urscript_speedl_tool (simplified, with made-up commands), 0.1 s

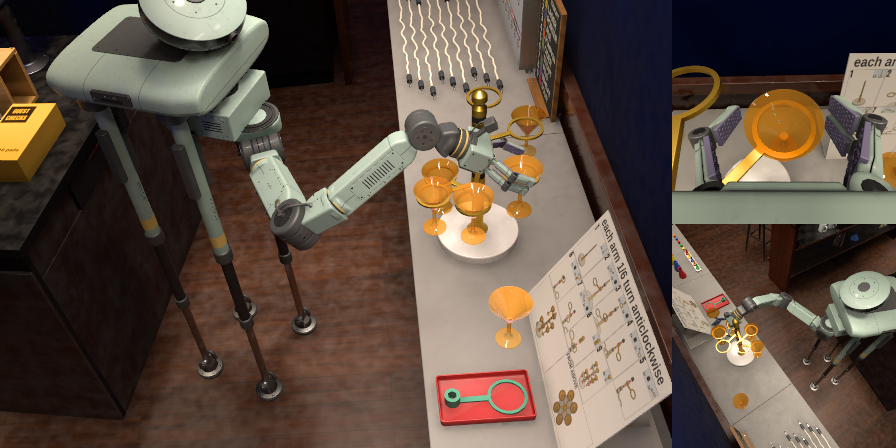R 274 1073 1202, 86 50 -4, -5 -1 -100, 104. Base. Camera 2209, -9 70 71, 99 12 0

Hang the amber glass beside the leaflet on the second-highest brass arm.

speedl(in_tool([0.073, 0.013, -0.065, 0.00, 0.00, 0.00]), a=5)
rq_move(34)
set_base([0.000, 0.000, 0.00])
